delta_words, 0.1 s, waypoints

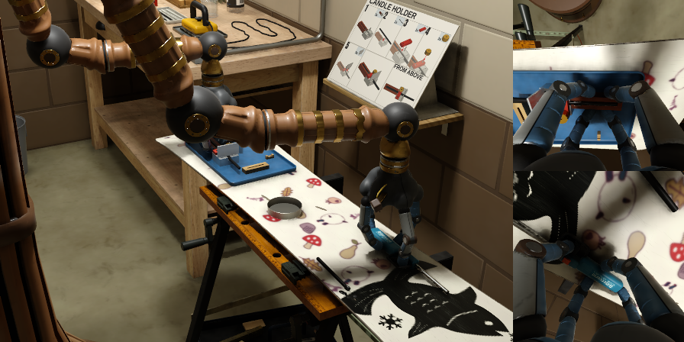R 288 845 1357, 0 100 0, -32 0 95, 124, tips 0 -72 179, 19 0 179, 0 71 179, -28 0 179. L -116 842 1863, 0 100 0, -96 0 27, 33, tips 0 28 177, 26 4 176, -4 -25 176, -26 -5 176. Base. Camera 1654, 0 44 90, 100 0 0

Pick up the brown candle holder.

R up 16 near 1 close 14t500503500i495500498m500496500r505500498 L up 15 near 1 tipaway 0 close 15t500488494i487491494m509516492r516512492 B500499500
